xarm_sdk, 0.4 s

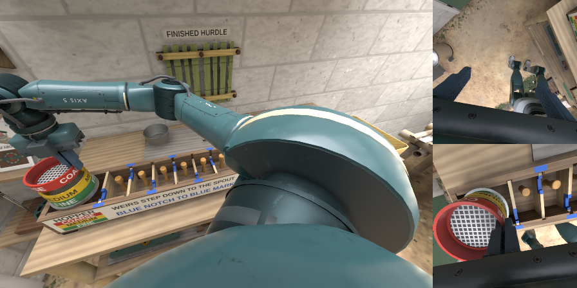R 554 -114 212, 0 -1 -100, -68 -73 1, 3. L 347 315 466, 0 0 -100, 0 -100 0, 110. Base. Head -59 42. Camera 72 -72 546, 38 -64 -67, -86 -51 0
right.set_servo_cartesian([553.5, -113.6, 211.9, 179.3, -0.4, -42.7])
right.set_gripper_position(23)
left.set_servo_cartesian([347.1, 315.5, 466.3, -179.8, -0.3, 0.1])
left.set_gripper_position(850)
base.move(0.0, 0.0, 0.0)
head.move(-59.1, 42.0)

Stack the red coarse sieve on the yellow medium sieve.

right.set_servo_cartesian([552.4, -114.0, 206.4, 179.6, -0.5, -42.8])
right.set_gripper_position(0)
left.set_servo_cartesian([347.1, 315.7, 466.2, -179.8, -0.2, 0.1])
base.move(0.0, 0.1, 0.0)
